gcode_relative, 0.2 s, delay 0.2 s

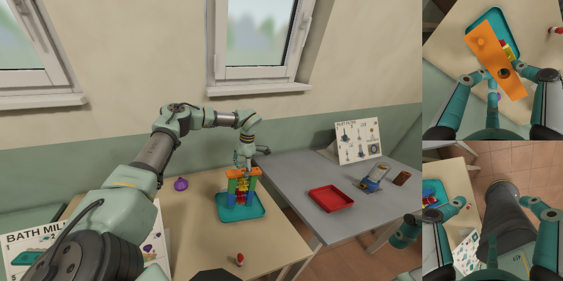R 345 -126 409, 2 0 -100, -95 -31 -2, 104, tips 0 -60 147, 52 30 146, -52 30 147. L 574 277 244, -3 -2 -100, -68 -74 3, 23, tips 0 45 146, 5 -4 146, -6 -3 145. Base. Head 41 30. Camera 96 60 686, 66 56 -50, 65 -76 0

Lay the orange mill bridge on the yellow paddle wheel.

T2 G91 G1 X0.0 Y-0.3 Z-4.4 A0.0 B0.0 C0.0 S19.7
